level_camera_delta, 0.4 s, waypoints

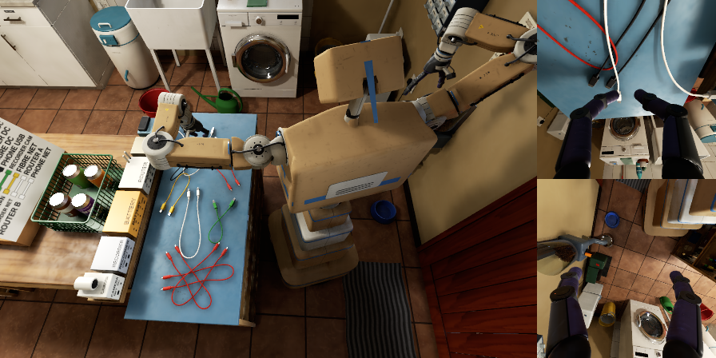R 593 824 850, 0 100 0, -97 0 -24, 126, tips 0 -74 146, 0 74 147. L -340 990 770, 4 95 30, -99 0 14, 21, tips 0 19 146, 0 -19 147. Base. Camera 1077, -3 88 48, 100 3 0

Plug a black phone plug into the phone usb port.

R500500500 L534509492500565499500i500500500 B500500500
